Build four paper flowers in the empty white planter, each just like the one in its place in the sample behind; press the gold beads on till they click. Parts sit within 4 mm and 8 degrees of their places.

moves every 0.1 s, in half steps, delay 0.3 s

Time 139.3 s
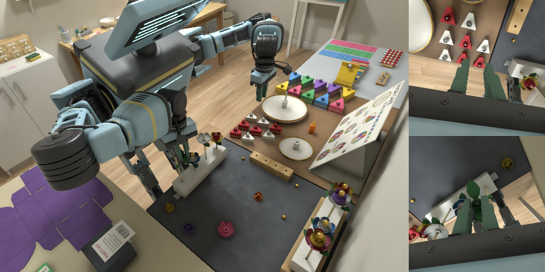C544 R472656388504600494413501450015e430587327 L547647456500600500438500422024e553603531

R487504500 Le503510497
R473508501
R470508501
R476506502
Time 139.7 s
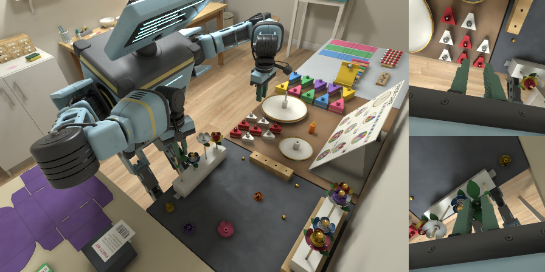C544 R471655389504600494413500450015e430586327 L547647456500600500438500422024e553603531

R486510501
R496510501
R500512500
R500514500
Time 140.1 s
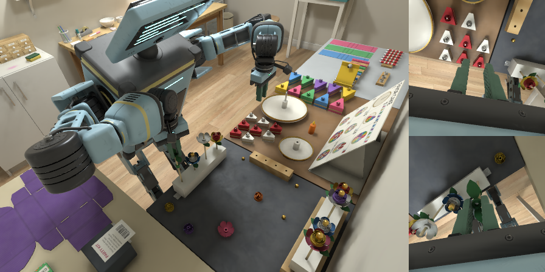C544 R465656389504600494413501450015e427588325 L546647456500600500438500422024e554604531

hold
hold
hold
R504514499
